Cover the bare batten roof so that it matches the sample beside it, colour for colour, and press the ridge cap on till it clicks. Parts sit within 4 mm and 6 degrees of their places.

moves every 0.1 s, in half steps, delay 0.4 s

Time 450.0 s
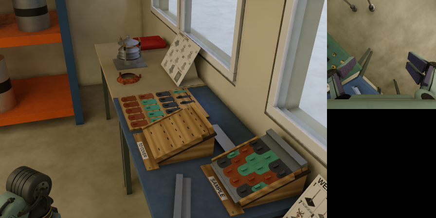C530 R427679375500600500405500531120e396654298

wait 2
B501502499
B502503499
B503505498
B503506497
B504508496
B505510496
B507512495
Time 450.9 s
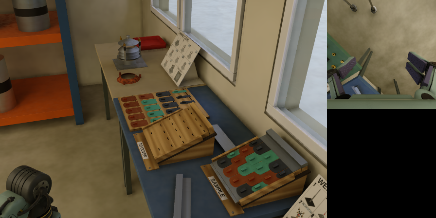C530 R427679376500600500405500531120e395654299

B507513495
B508514494
B509515493
B510517492
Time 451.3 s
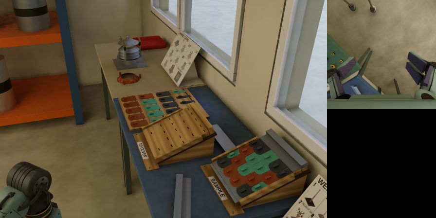C530 R426679379500600500405500532120e393654302

B510519492
B511520491
B512521491
B513523490
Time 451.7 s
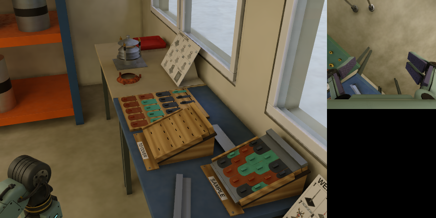C530 R424679385500600500406500534120e390654309

B513525490
B514526489
B515527488
B516528487
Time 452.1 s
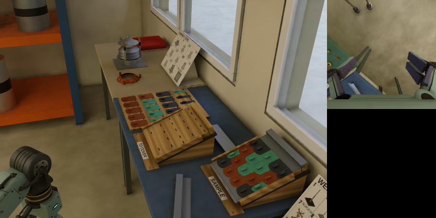C530 R421679394500600500407500537120e386654318

B517530487
B518531487
B518532486
B519533485
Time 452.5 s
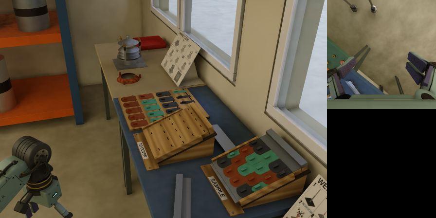C530 R418679405500600500408500540120e380654329

B520535485
B520535485
B520536484
B521537483
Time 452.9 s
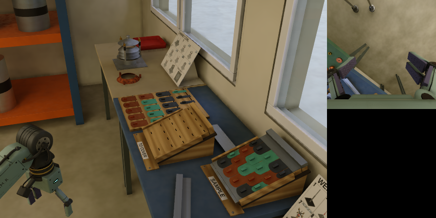C530 R415679420500600500410500544120e373654348

B521538483
B522539484
B523540483
B523540482
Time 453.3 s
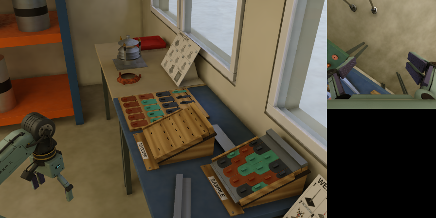C530 R412679433500600500412500548120e368654361

B523542481
B524542482
B525543482
B525544481
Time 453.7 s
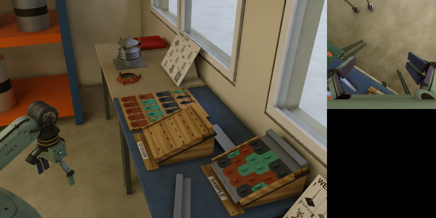C530 R410679452500600500415500553120e361654386

B525544480
B525544480
B525544481
B526546480
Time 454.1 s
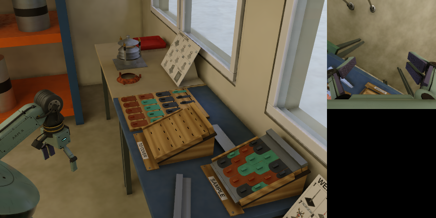C530 R409679471500600500418500558120e356654407

B526546480
B526545480
B526546480
B526546480
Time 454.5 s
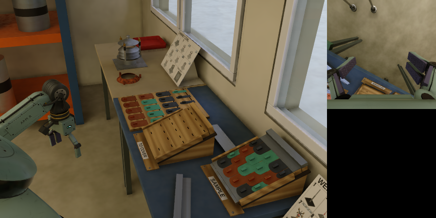C530 R408679488500600500422500562120e353654424

B527546480
B527547479
B526547480
B527547480
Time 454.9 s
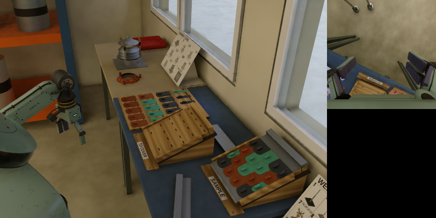C530 R409679510500600500426500567120e349654453

B527546480
B526546480
B526546480
B525545480
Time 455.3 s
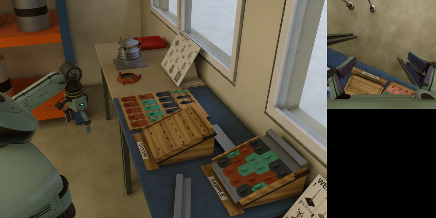C530 R411679531500600500430500572120e348654478

B526545480
B526545480
B526545480
B525544481
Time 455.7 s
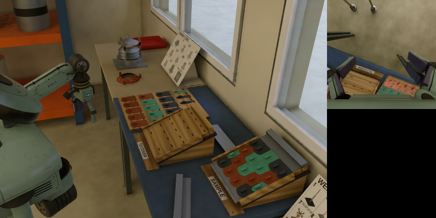C530 R415679550500600500435500576120e348654501

B524543481
B524542482
B524542482
B523541482
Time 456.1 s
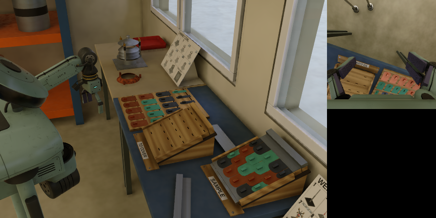C530 R419679567500600500439500579120e350654519

B523541481
B523541482
B523540483
B522538484
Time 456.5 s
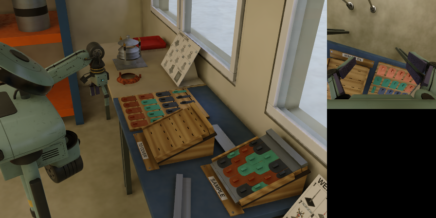C530 R424679585500600500444500583120e352654541

B521537484
B521537484
B520536484
B519534485
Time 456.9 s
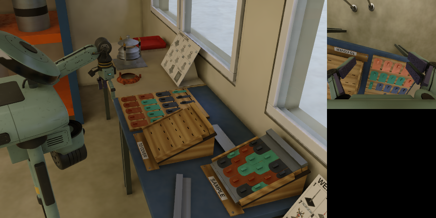C530 R430680602500600500448500585120e356654561

B519533485
B518532486
B518531486
B517530487
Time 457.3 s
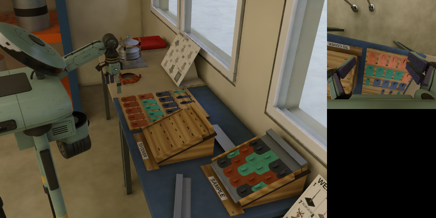C530 R437679618500600500453500588120e361654584

B516529487
B515528488
B515526489
B514525490
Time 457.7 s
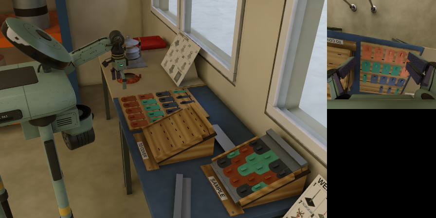C530 R443679630500600500457500590120e366654599

B513523490
B512522490
B511520491
B511519492
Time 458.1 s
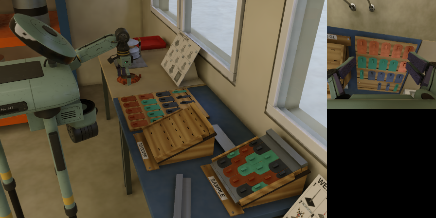C530 R447679639500600500459500591120e369654609

B510518492
B509516493
B508515494
B507513494
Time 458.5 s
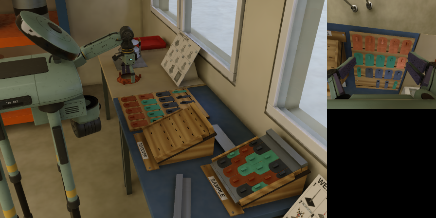C530 R452679648500600500462500593120e374654622

B506512495
B506510496
B505509496
B504507497
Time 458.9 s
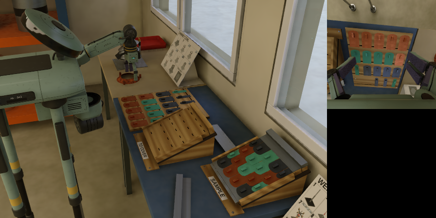C530 R456679654500600500464500593120e376654630

B503505498
B502503498
B501502499
hold
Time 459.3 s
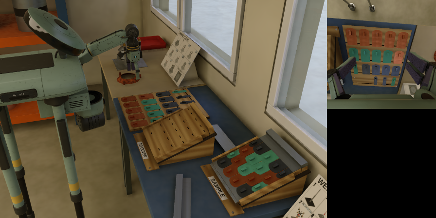C530 R458679657500600500465500594120e378654634

hold
hold
hold
R502500500
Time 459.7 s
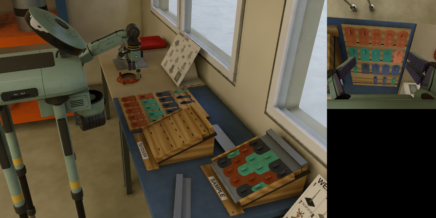C530 R458679658500600500466500594120e379654635

R508502502502500499500
R519504505503500495500
R529506507506502491500e507502504
R541506510509502490500e509498504
R553506511511504486500e513498505
R563508511512506482500e515504508
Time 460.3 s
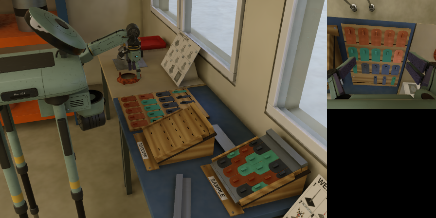C530 R459679658500600501466500594120e379654635

R573508511515506479500e516508510
R586504510518506476500e520504511
R595500506519508474500e522504511
R606496503520512470500e526506512
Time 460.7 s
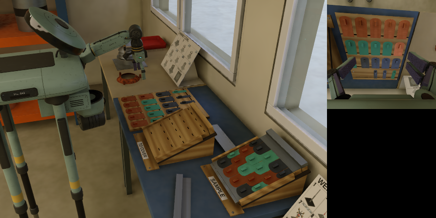C530 R468681660508599506467497594120e381654636

R614492496521516464500e526510512
R620484487521518462500e528508511
R627476477522520460500e532506512
R634466462523524456500e536508513
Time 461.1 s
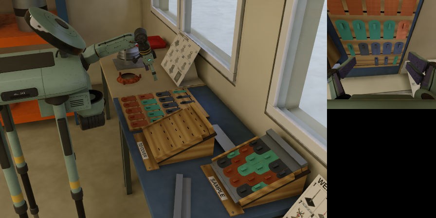C530 R489682662528594518472490595120e388655639

R634460446521530454500e536510513
R631452424520534451500e540510512
R625444404518538449500e540512512
R619438380517544446500e543512510
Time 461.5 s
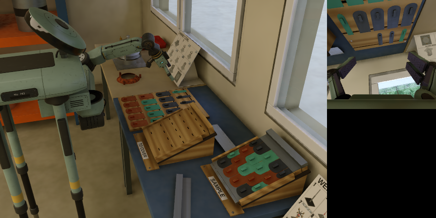C530 R515678658555579526482481597120e396656642

R601438368516546448500e543510508
R579456385514542450500e537522511
R558482411513540452500e525536514
R539504429513538456500e519544515
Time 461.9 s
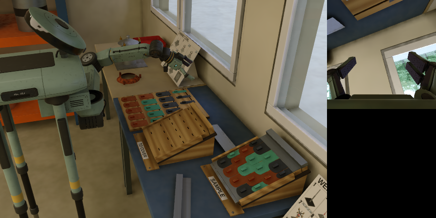C530 R544667640585551516499471596120e406658644

R527514430510540459500e520544513
R521504421504546464500e529532509
R523470396502552467500e551510502
R520446373502556474500e570486492
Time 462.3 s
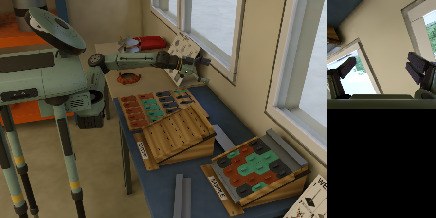C530 R559660617598518491515459590120e413663646

R508462354507562487500e575474485
R492488360512564501500e576476481
R481516370520562511500e573478478
R473542387526558521500e572478474
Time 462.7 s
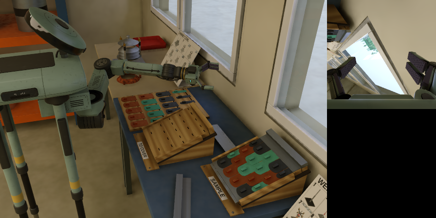C530 R564658601593495463530451582120e420666647

R470562402532552530500e569476471
R470576429539542536500e565476468
R470584454546534542500e560474465
R473586477550524543500e556476464
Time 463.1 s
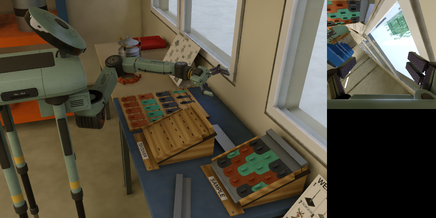C530 R562656567561502421566444549120e440660641

R480582499553514544500e552476463
R483572519554506542500e548476462
R488562532555498538500e544478461
R494550544554490533500e537480464
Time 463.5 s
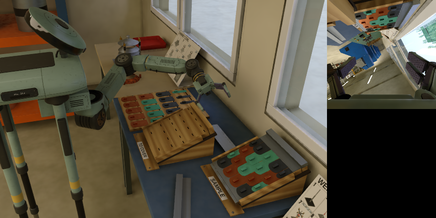C530 R556671554533535412588455515120e450656636

R496536550553486529500e535480463
R498524551550484524500e533482465
R501514549546480521500e528484468
R501504548543480516500e526484469
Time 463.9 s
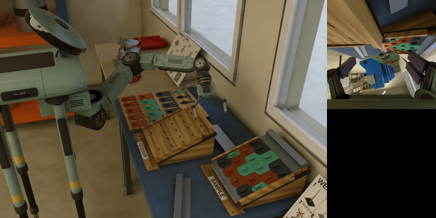C530 R552687557511573433598482497120e460652628

R500498543538480513500e519486474
R501494537533482510500e516490477
R501492531527484506500e513492480
R502492525522486503500e510494486
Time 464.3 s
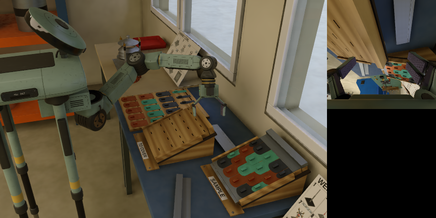C530 R552693568501594466600501507120e467648621

R500492518516490502500e507494489
R499494512512492503500e506496491
R501498506
hold
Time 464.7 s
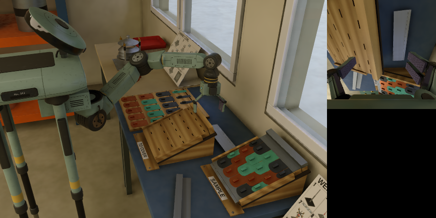C530 R552692577497599490597505522120e471646616

R500500500
hold
hold
R506490499500500500461e509508496
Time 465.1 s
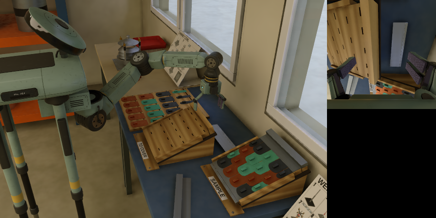C530 R552690580496600499596504528120e472645614

R516478502e521516491
R528464503e529508474
R541456501e535496455
R561466502e551502434
R575488503e562516420
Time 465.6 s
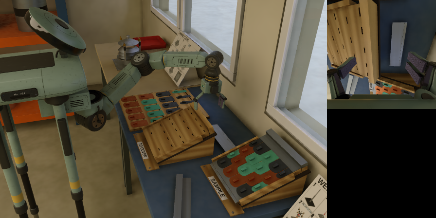C530 R553689580496600498596505528118e473646614

R565536503
R545578502
R526598502
R515602499
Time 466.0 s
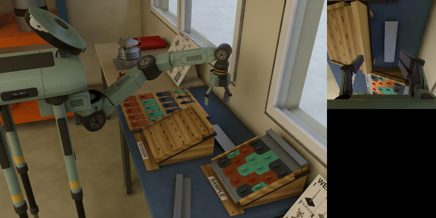C530 R564681581495600498596505528085e481647604

R509600498
R504592501
R500582500
R498572500
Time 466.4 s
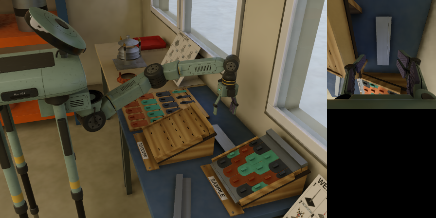C530 R572698581495600498596505528081e489655598

R500556500
R500546500
R498532500
R498522500
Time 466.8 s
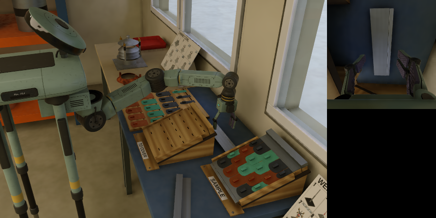C530 R573717581495600499596505528081e489664604

hold
R500502500
hold
hold
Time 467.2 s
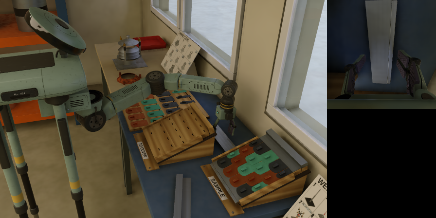C530 R573726580496600499596505528081e489668607

hold
R500502500
R500508500
R498516501
R498520501
R500518500
R500512498
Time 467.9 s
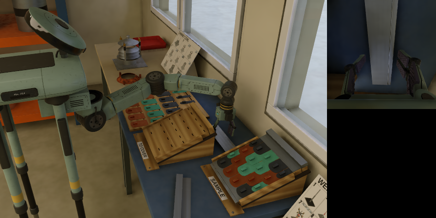C530 R573727581496600499596505528081e489669607

hold
R500502500
hold
hold
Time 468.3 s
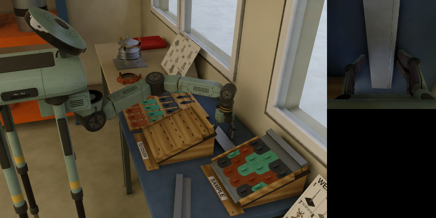C530 R573731581496600499596505528081e489671608

R500500500500500500460
R500500500500500500460
R500500500500500500460
R500500500500500500460
R500500500500500500460
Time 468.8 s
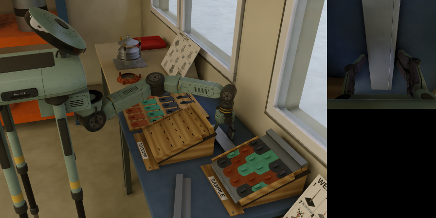C530 R573731581496600499596505528081e489671608

R500500500500500500490
R500492500500500498490
R500480500500500498490
R500458500
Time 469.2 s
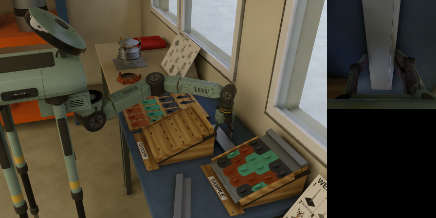C530 R573731581496600499596505528067e489671608

R500434500
R500412500
R498400500
R500390500
